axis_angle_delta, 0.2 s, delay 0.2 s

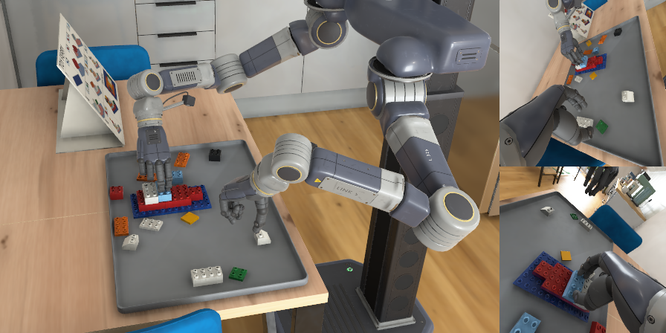R 557 3 70, 0 0 -100, -1 100 0, 31, tips 15 24 124, 23 70 125, 6 71 125, -10 40 66, -21 39 59. L 419 290 142, 0 0 -100, -58 82 0, 39, tips 15 -19 124, 24 -74 125, 6 -74 125, -10 -40 66, -22 -39 60. Base. Camera 664 1242 907, -21 -81 -54, -97 24 2

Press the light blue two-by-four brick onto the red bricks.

right position: -0.1 0.0 -2.0; rotation: -0.91 0.38 -0.15 0.1; gripper: 2.2; thumb: 0.0 0.8 -0.1; index: 0.0 -0.4 0.0; middle: 0.0 -0.4 -0.1; ring: 0.0 0.0 -0.2; little: 0.0 0.0 -0.2
left position: 0.0 0.0 0.0; gripper: 3.9; thumb: 0.0 0.0 0.0; index: 0.0 0.0 0.0; middle: 0.0 0.1 0.0; ring: 0.0 0.0 0.1; little: 0.0 0.0 0.0
